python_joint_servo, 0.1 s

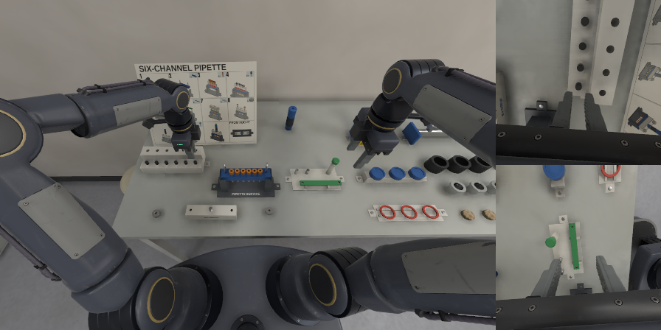R joints -5 -4 -12 106 -21 77 -87, 341 -332 977, 1 0 -100, -100 9 -1, 50. L joints 1 31 21 94 -33 68 -61, 474 141 880, -1 0 -100, 100 -9 -1, 17. Torso joints 404. Base. Head -6 55. Camera 44 -7 1406, 56 -6 -82, -10 -100 0
right.servo_j([-0.084, -0.078, -0.206, 1.844, -0.370, 1.338, -1.525])
right.gripper.move(0.050)
left.servo_j([0.013, 0.550, 0.373, 1.638, -0.570, 1.180, -1.064])
left.gripper.move(0.017)
torso.move(0.404)
base.move(0.000, 0.000, 0.000)
head.move(-0.098, 0.966)

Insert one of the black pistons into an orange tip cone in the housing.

left.servo_j([0.021, 0.602, 0.345, 1.686, -0.610, 1.079, -1.033])
base.move(0.000, 0.000, 0.001)
head.move(-0.097, 0.966)
